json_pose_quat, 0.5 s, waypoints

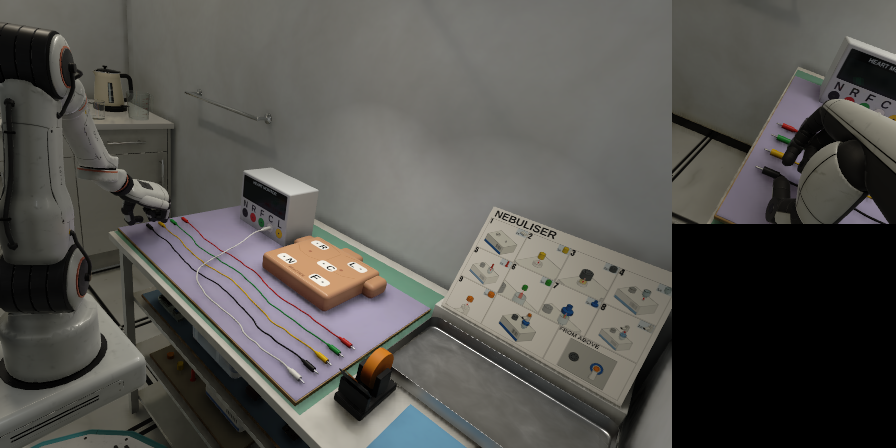R 433 406 847, 11 31 -94, 99 -5 10, 7, tips 24 46 155, 25 87 157, 9 62 105, -14 57 94, -30 55 84. Base. Camera -98 -721 1424, 74 54 -39, 64 -75 16
{"arm": {"position": [0.433, 0.406, 0.847], "rotation": [0.074, -0.710, -0.684, -0.149], "gripper": 0.007, "thumb": [0.024, 0.046, 0.155], "index": [0.025, 0.087, 0.157], "middle": [0.009, 0.062, 0.105], "ring": [-0.014, 0.057, 0.094], "little": [-0.030, 0.055, 0.084]}, "base": [0.000, 0.000, 0.000]}

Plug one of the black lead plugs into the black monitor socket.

{"arm": {"position": [0.450, 0.413, 0.824], "index": [0.025, 0.087, 0.156]}}
